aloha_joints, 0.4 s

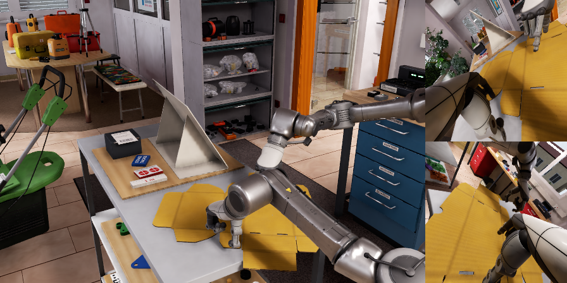R joints 55 46 -49 111 67 -64 -4, 653 -90 38, 13 -3 -99, 37 93 2, 68, tips 9 -6 134, 16 109 135, 7 47 80, -11 43 72. L joints 54 39 -37 88 68 -66 -7, 760 157 32, 5 -6 -100, -63 77 -7, 31, tips 14 -18 123, 16 -83 124, 7 -47 80, -11 -43 71. Torso joints 663. Base. Camera 664 1046 692, 13 -91 -39, -99 -13 -2
[0.934, 0.689, -0.648, 1.527, 1.189, -1.157, -0.126, 0.30, 0.014, -0.018, 0.123, 0.016, -0.083, 0.124, 0.007, -0.047, 0.080, -0.011, -0.043, 0.071, 0.952, 0.809, -0.861, 1.934, 1.173, -1.121, -0.062, 0.66, 0.009, -0.006, 0.134, 0.016, 0.109, 0.135, 0.007, 0.047, 0.080, -0.011, 0.043, 0.072, 0.663, 0.000, 0.000, 0.000]

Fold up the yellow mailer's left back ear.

[0.892, 0.695, -0.623, 1.536, 1.216, -1.103, -0.191, 0.24, 0.015, -0.022, 0.122, 0.017, -0.077, 0.123, 0.007, -0.047, 0.080, -0.011, -0.043, 0.071, 0.927, 0.770, -0.895, 1.957, 1.110, -1.090, -0.086, 0.71, 0.008, -0.011, 0.133, 0.016, 0.112, 0.134, 0.007, 0.047, 0.081, -0.011, 0.043, 0.071, 0.663, 0.000, 0.000, 0.000]
